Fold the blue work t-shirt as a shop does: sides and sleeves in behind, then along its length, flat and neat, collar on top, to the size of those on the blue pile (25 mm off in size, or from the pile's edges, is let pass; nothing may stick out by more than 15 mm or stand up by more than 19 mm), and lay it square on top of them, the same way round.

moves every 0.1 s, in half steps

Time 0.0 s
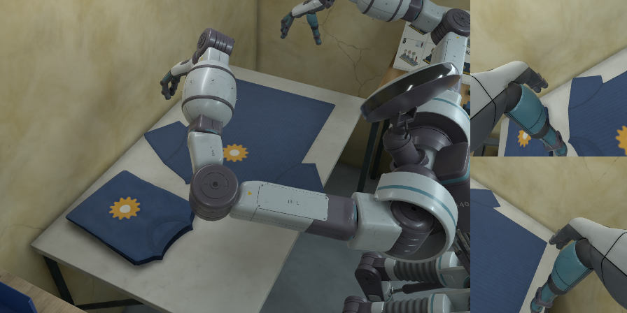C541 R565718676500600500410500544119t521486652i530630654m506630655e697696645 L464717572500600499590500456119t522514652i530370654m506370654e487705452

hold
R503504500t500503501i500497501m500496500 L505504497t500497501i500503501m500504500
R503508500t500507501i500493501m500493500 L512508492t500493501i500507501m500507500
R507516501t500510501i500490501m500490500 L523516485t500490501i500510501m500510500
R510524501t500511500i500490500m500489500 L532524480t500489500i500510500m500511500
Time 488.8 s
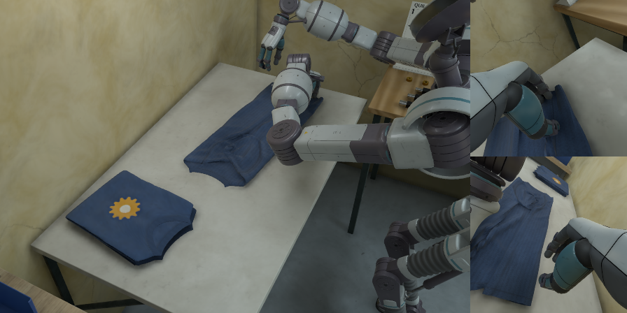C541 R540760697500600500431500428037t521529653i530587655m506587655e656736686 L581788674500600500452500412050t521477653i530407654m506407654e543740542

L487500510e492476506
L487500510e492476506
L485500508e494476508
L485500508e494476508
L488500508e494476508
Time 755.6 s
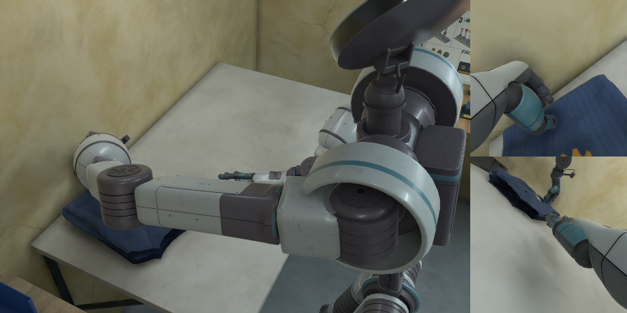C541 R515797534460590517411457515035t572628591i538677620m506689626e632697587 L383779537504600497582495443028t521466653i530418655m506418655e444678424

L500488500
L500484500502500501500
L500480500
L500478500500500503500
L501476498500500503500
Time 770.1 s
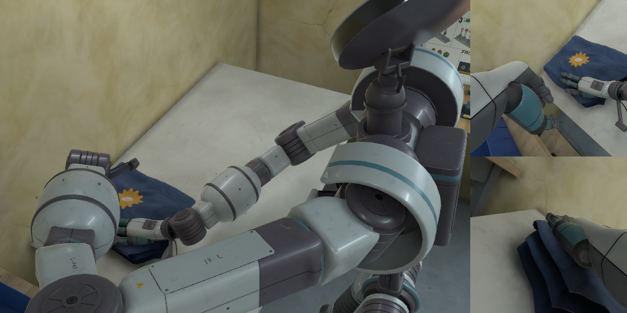C541 R419801487464591519413459529037t572628591i537680617m506691624e550742543 L417725449511598487562483424028t521466653i530418655m506418655e451640326

R500516503i501496505
R499502502500500500500
R499500502500500497500i501495506m500498503
hold
Rt501500501i500495505
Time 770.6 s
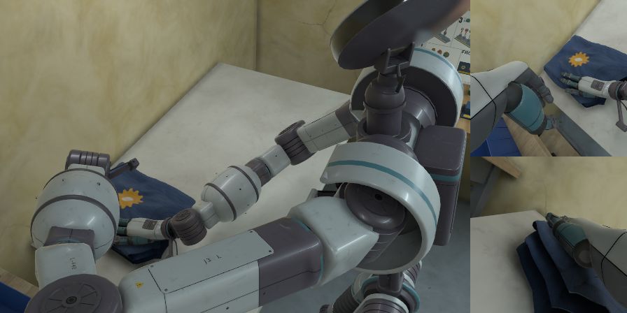C541 R419801487463591518414459529036t572628591i538678619m506690626e550742544 L417725449511598487562483424028t521466653i530418655m506418655e451640326

Rm500498502
hold
Rt500500501
Rm499499501
R502498501501500496500i501496505
R502488501t498501500
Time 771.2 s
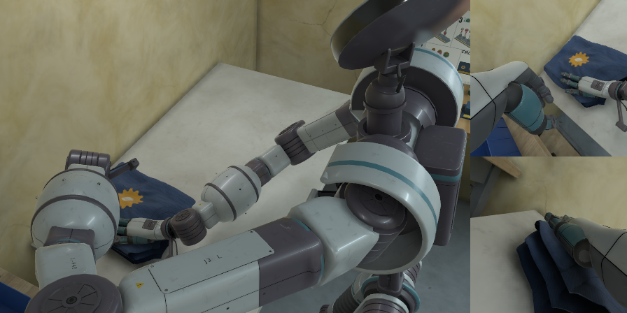C541 R419801487463591519413459529036t574627592i538677619m506689626e550742544 L417725449511598487562483424028t521466653i530418655m506418655e451640326

R502472501t499500500
R499460502i500497503m500499500
R496458505t498501500m501501499
R488468511500502497500t499501500i499502498
R474482528i499504496e481480510
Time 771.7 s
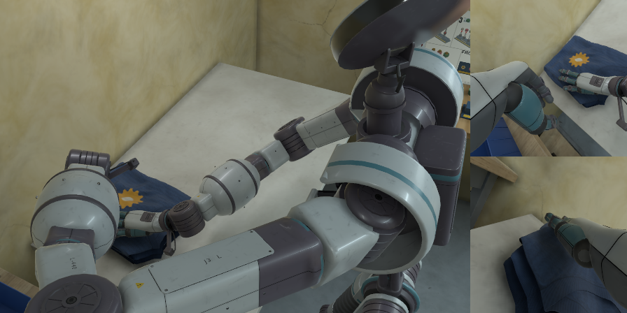C541 R419793488465592519413460529034t573628592i538674623m506690626e549740546 L417725449511598487562483424028t521466653i530418655m506418655e451639326

R454488548498502496500e476474513
R447492557498502496500e476472513
R452496554t499501500e478478508
R468506535498502499500e486488501
R486520517e494500495
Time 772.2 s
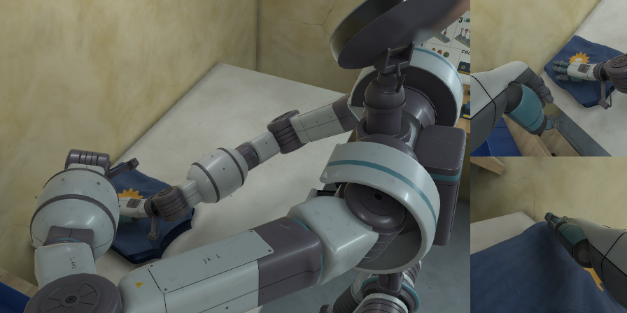C541 R408791500468593519412463531036t574628592i537677620m506690626e543734548 L416725449511598487562483424028t521466653i530418655m506418655e451639326

R497530500
R501532498t501500500
R500522500
R502512501
Rt497501500
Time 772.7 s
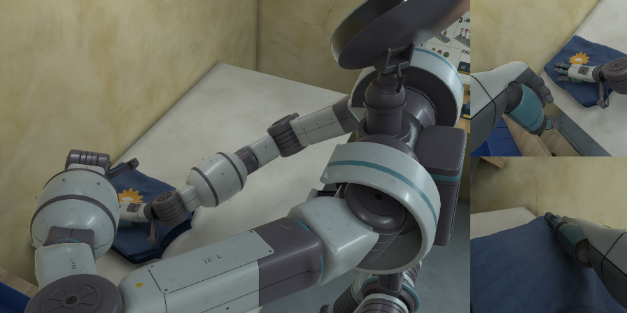C541 R408797500468593519412463531036t575627592i537677620m507690626e544736546 L417725449511598487562483424028t521466653i530418655m506418655e451639326

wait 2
Rt501500500
Rt501500500
hold
Rt498501500
Rt501500500
Rt501500500
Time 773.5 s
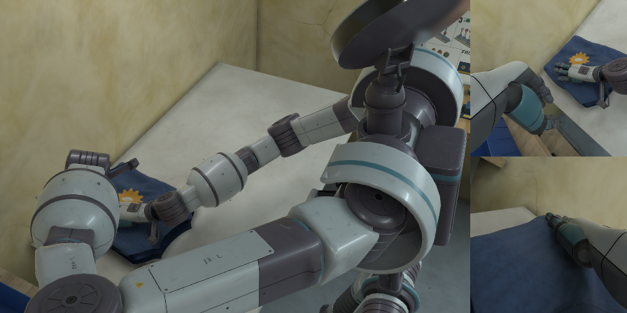C541 R408797500467593519412463531036t574628592i537677620m507690626e544736546 L417725449511598487562483424028t521466653i530418655m506418655e451639326

R500502500
R500506500
R500510500
R500512500
R500510500t498501500
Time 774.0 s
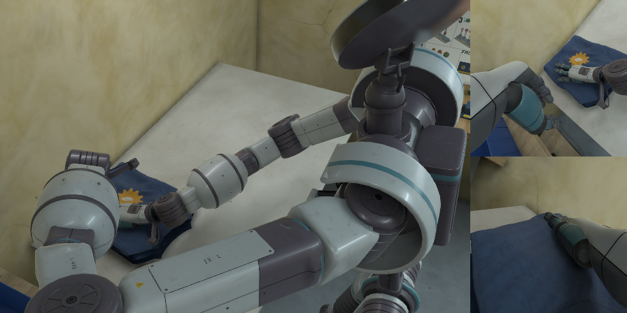C541 R408799500467593519412463531036t576627591i537677619m507690626e544737546 L417725449511598487562483424028t521466653i530418655m506418655e451639326

R500510500
R500510500t498501500
R500512500t499500500
R500512500
R500514500t499500501
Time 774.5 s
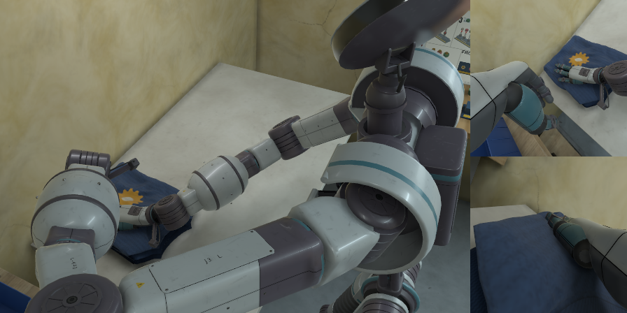C541 R408800500467592519413462531036t573628591i537679618m507691625e544738545 L417725449511598487562483424028t521466653i530418655m506418655e451639326

R499516502t498500501i501498502
R499518502m499498502
R499502502500500500500i501497503
R500500500500500497500t499499502i501496504
Rm500497503
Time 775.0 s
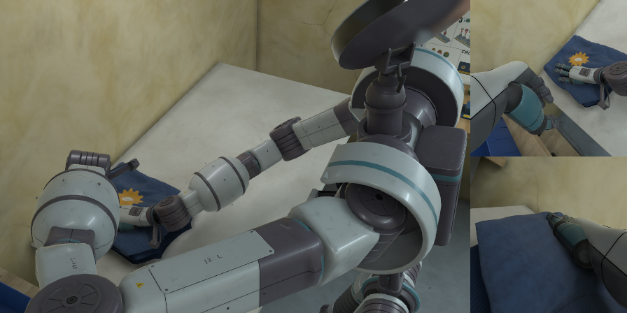C541 R408801500465592518413461531035t571628592i538678618m506690625e545739544 L417726449511598487562483424028t521466653i530418655m506418655e451640326

Ri501497503
Ri501497503
hold
R500506500501500496500t500500501i501498503
R502500501m500499501
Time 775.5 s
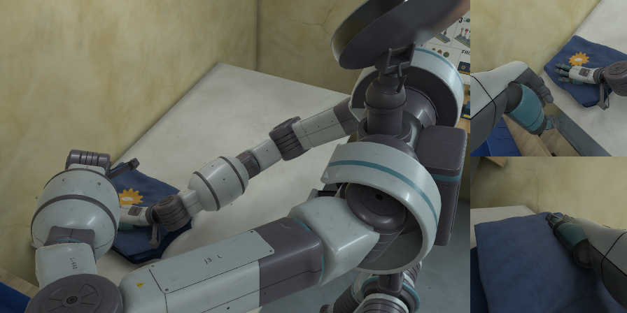C541 R408800500466592519413461531035t572628592i538677619m506689626e545738544 L417725449511598487562483424028t521466653i530418655m506418655e451639326

R503488500500500494500
R502474501t501500500
R499460502t502499500m500500501
R496460502i500500501m500501500 L500500500
R492466501501500498500t501500499i499501498m500501499e486482507
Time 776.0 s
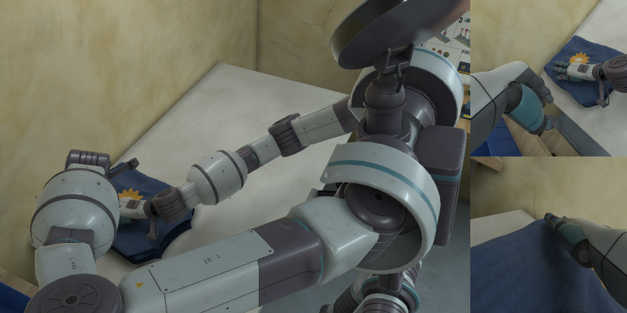C541 R408793501467593518412463531036t574627592i539676621m506689626e544736546 L417725449511598487562483424028t521466653i530418655m506418655e451639326

R475480505501502498500t499501499e473482498
R449488514500504497500t498501499
R436496520t498501500i500499500
R439496517498504499500i500503495
R460506511
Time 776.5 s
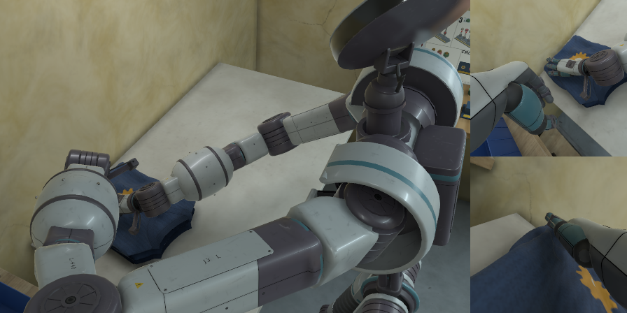C541 R395791504470593519413465534033t573628592i537672626m506689626e535732543 L416725449511598487562483424028t521466653i530418655m506418655e451639326

R483522504500502500500
R500532503t501500500e498504490
R503530500
R499520502t499500500i500499500
Rt496501500i501503495
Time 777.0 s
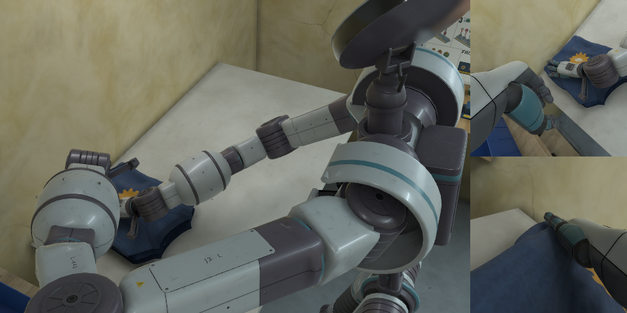C541 R394797504470593519413465534034t576627591i537672626m506689626e534733540 L417725449511598487562483424028t521466653i530418655m506418655e451639326

Ri501505494
Rt494503500i501506492
Rt497502500i501505493
Rt497501500i500502496
Rt501499500i500499500
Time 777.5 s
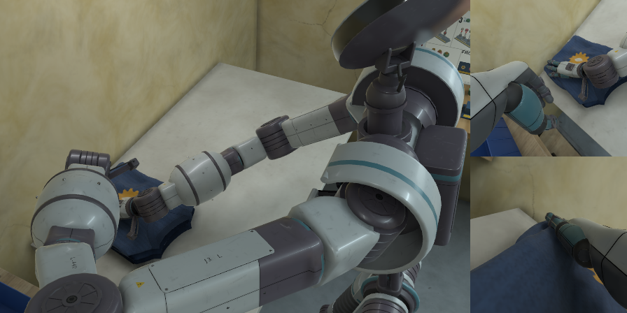C541 R394797504470593519413465534034t573628591i537675623m506689626e534733540 L417725449511598487562483424028t521466653i530418655m506418655e451639326

Ri500502497
hold
Rt497501500
Ri501504494
R500504500t500501500i501504495
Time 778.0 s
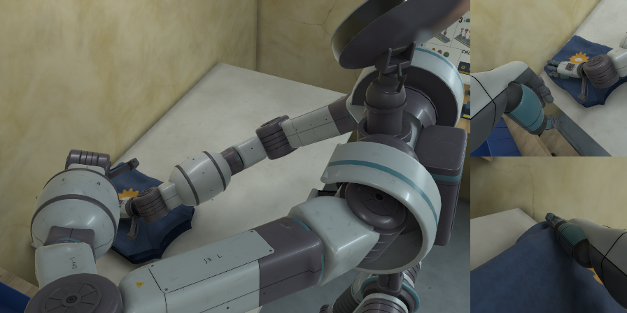C541 R394797504470593519413465534034t572628592i537674624m506689626e534733540 L417725449511598487562483424028t521466653i530418655m506418655e451639326

R500508500t498501500
R500510500t501500500i500503496
R500510500i500501498
R500510500i500503496
R501512498i500502497
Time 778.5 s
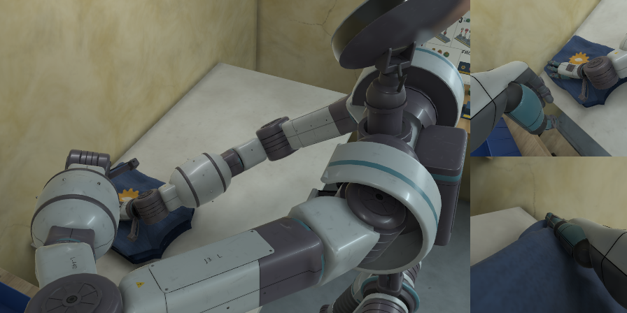C541 R394799504469593520413464534034t573628592i537676622m506690625e534734539 L417725449511598487562483424028t521466653i530418655m506418655e451639326

R500514500i501502496
R500514500i501502496
R502516501t499500500i501502495
R502518501i501502495m501499501
R500518500i502502493
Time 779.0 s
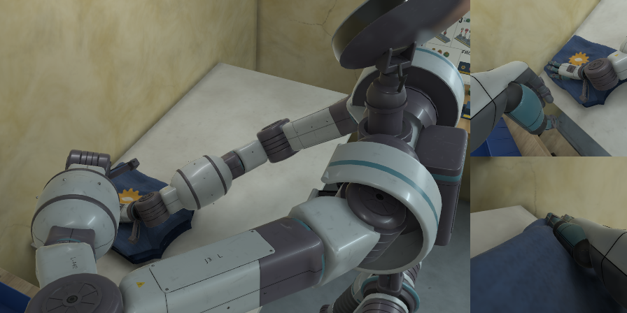C541 R394801504468593520413463534036t572628591i537679616m506691624e535735538 L417725449511598487562483424028t521466653i530418655m506418655e451639326

R500516500i501500497
R502518501m501498503
R502518501t501499501m501497505
Ri501498503m501496506
R499500502500500497500t501499502i501497504m501494507
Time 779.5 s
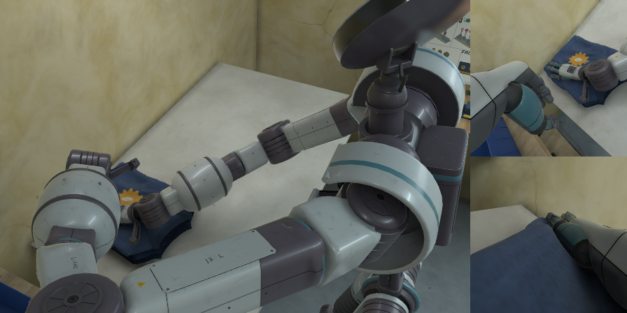C541 R394802504468593519414463534038t572629591i538680613m506693622e535736537 L417725449511598487562483424028t521466653i530418655m506418655e451639326

Ri500497506
Ri500497506m501494506
Rt500499501i499496507
Rt501499501i500496507m501495505
Rt500500501
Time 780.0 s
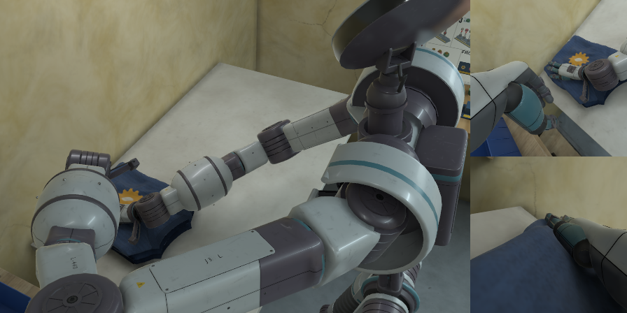C541 R394801504467592519414462534036t573627593i538678618m506689626e535736538 L417725449511598487562483424028t521466653i530418655m506418655e451639326

Ri500497504
Rt500501499
Rt502500499m501497503
Ri499497504m501498503
R503502503499500492500i499496504
R503492503t499500500
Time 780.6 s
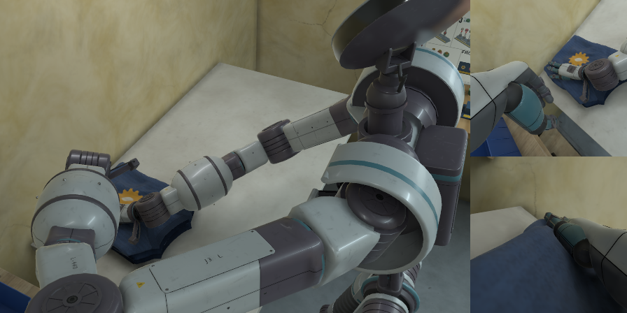C541 R394800504468593520414463534036t575627592i538677620m506689627e535736538 L417725449511598487562483424028t521466653i530418655m506418655e451639326

R500478503t498501500m501497503
R502464501t497501500
R502456504i499499501
R503464505i500501499m499502497e499484517
R512480513i500503497m499503497e506488521
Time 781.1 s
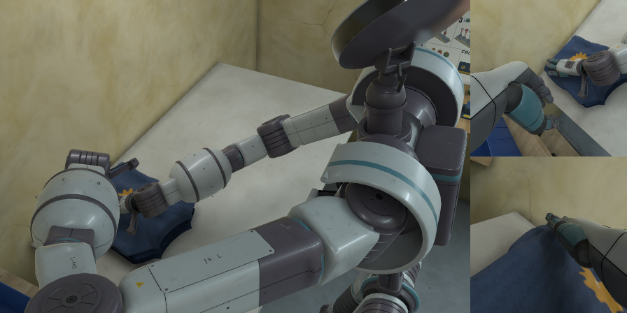C541 R395792505470593519413465534033t572628592i537675622m507687628e535733541 L417725449511598487562483424028t521466653i530418655m506418655e451639326

R521492528m499503497e520492530
R533498548e536494541
R542500562e547494550
R549498572e556492558
R555502575e560490559
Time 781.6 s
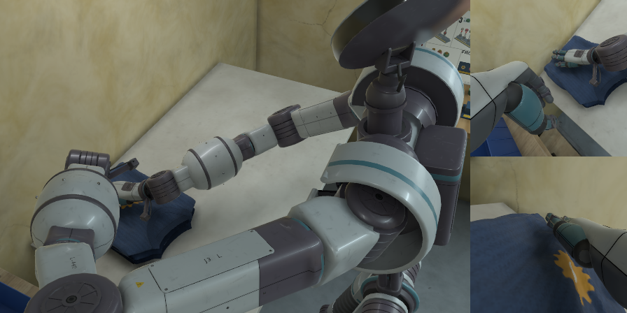C541 R404791519470593519413465534035t572628592i537677620m506690626e544731552 L417725449511598487562483424028t521466653i530418655m506418655e451639326

R552502575e560488556
R549500570e555486549
R540502558e546488539
R529502543e534490528
R517508527
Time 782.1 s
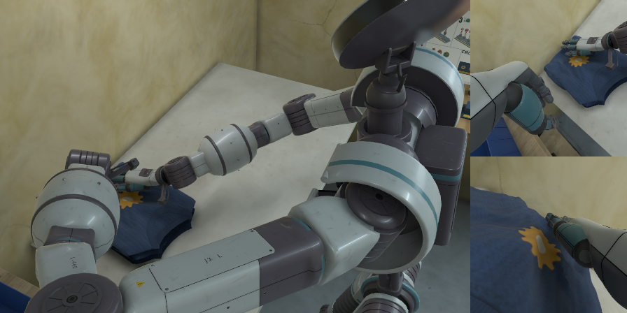C541 R414791533470593519413465534035t572628592i537677620m506690626e556728563 L417725449511598487562483424028t521466653i530418655m506418655e451639326

R507520511
R502532501
R500532497
R500524500
R502512501
